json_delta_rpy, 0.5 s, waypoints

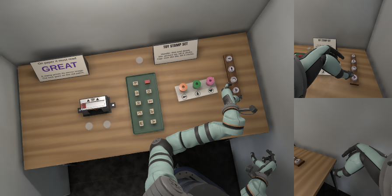R 378 -6 937, 50 50 -71, 70 -71 0, 32, tips 13 9 104, 12 70 106, 6 37 62. L 532 211 952, 66 -21 -72, -31 -95 0, 32, tips 13 -9 105, 13 -69 106, 5 -37 62. Base. Camera 87 310 2205, 17 14 -98, 57 -82 -2

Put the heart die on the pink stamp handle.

{"right": {"position": {"x": 0.8, "y": 2.8, "z": -0.2}, "rotation": {"roll": -0.3, "pitch": 0.0, "yaw": -0.1}, "thumb": {"thumb_x": -0.1, "thumb_y": 0.0, "thumb_z": 0.0}, "index": {"index_x": 0.0, "index_y": 0.6, "index_z": 0.0}, "middle": {"middle_x": 0.0, "middle_y": 0.0, "middle_z": 0.1}}, "left": {"position": {"x": 0.5, "y": 3.0, "z": -1.1}, "rotation": {"roll": -0.3, "pitch": 0.0, "yaw": -0.1}, "thumb": {"thumb_x": 0.1, "thumb_y": -0.1, "thumb_z": 0.0}, "index": {"index_x": -0.1, "index_y": -0.2, "index_z": 0.0}, "middle": {"middle_x": 0.0, "middle_y": 0.3, "middle_z": -0.3}}, "base": {"forward": 0.0, "left": 1.1, "turn_left": 0.1}}
